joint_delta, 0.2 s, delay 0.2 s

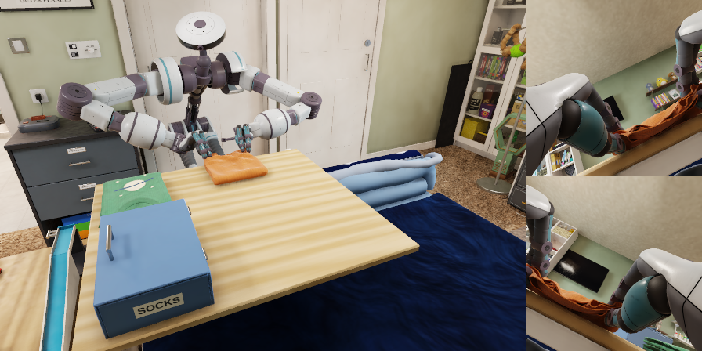R joints -44 116 45 134 -45 -84 123, 716 -240 893, 93 3 -37, 37 -1 93, 1, tips 21 45 155, 26 67 156, 6 66 155. L joints 105 36 -95 123 -42 -69 104, 744 -88 892, 85 -37 -38, -36 12 -92, 0, tips 22 -41 156, 29 -62 155, 6 -59 154. Torso joints 269. Base. Camera 1833 -659 1407, -76 46 -46, 53 85 -2

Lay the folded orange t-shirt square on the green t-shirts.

R516492505510514511490499t504535485i503477490m501489494 L506503511510514502488500t501475492i500511496m500502498 B500500500
